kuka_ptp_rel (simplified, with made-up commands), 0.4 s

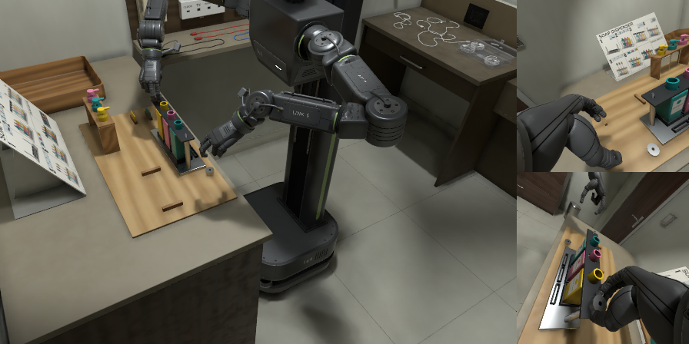R joints 105 56 -116 118 91 -37 -1, 464 -134 955, 0 0 -100, 49 87 0, 18, tips 12 22 104, 20 53 105, 6 52 105, -8 36 47, -18 35 43. L joints 65 82 -74 137 57 -51 71, 425 217 970, -1 -36 -93, -100 0 1, 56, tips 12 -5 104, 20 -73 105, 5 -74 105, -9 -34 55, -18 -33 50. Torso joints 716. Base. Camera 818 1045 1698, -41 -63 -66, -86 51 4

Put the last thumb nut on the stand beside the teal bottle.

R: PTP_REL {A1 0.04, A2 0.05, A3 0.00, A4 0.09, A5 -0.06, A6 -0.01, A7 0.07}
R: GRIP(3.2)
L: PTP_REL {A1 -3.54, A2 -19.45, A3 -8.70, A4 -0.26, A5 -21.30, A6 -22.01, A7 9.84}
L: GRIP(56.3)
